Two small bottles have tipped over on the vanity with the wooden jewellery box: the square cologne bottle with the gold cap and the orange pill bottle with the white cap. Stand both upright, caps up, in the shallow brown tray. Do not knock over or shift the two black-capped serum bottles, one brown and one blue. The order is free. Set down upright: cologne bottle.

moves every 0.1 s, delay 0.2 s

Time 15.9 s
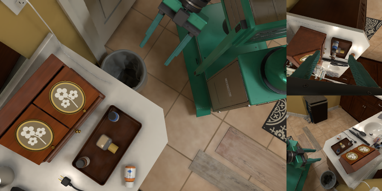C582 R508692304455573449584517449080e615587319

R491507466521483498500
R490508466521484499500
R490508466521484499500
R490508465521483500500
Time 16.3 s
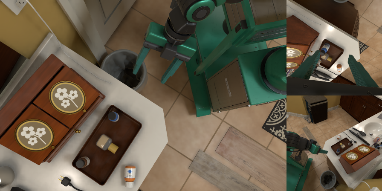C582 R503696287470590468595526484080e614587313

R489508465521483501500
R489507465521483502500
R488508466521483502500
R488509465521484503500e468510474
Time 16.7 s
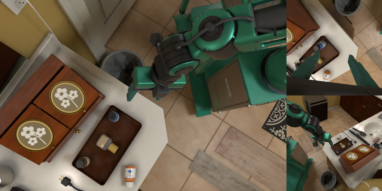C582 R499700273475596488595527514080e606588307

R487510463521484504500
R486509465520484505500
R484511463520484505500
R483513464520485506500
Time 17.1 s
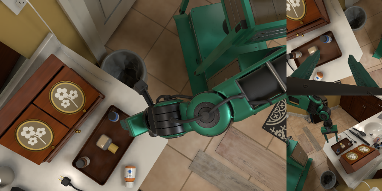C582 R494704257471595510586522545080e594593296

R481516463520485507500
R480517466519486508500
R479520471517487508500
R479521478515489508500
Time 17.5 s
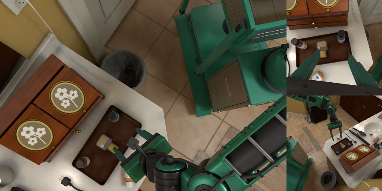C582 R486710240458586529572512569080e583602275

R479522487512491507500
R482520495510492506500
R485517502507494505500
R491512503504496504500
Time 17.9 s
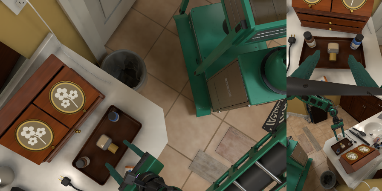C582 R477719233446575538560504580080e577613259

hold
hold
hold
hold
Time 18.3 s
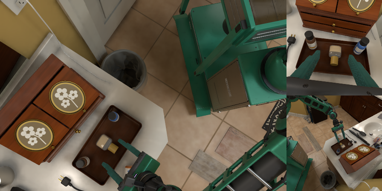C582 R475722234442572538557503582080e576615257

hold
hold
R499499502
hold
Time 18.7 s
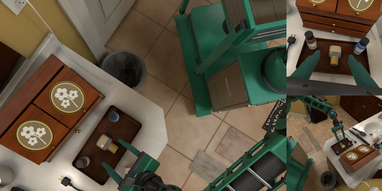C582 R475722234442572538557503582080e576615257

hold
R499501502
R496508505
R492515509501499499500
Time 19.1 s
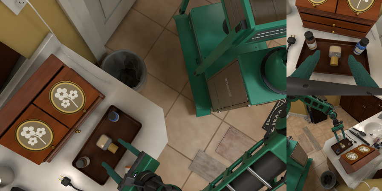C582 R475722234442572538557503582080e576615257

R489520511
R488521511501498500500e484518491
R488522511
R489518510
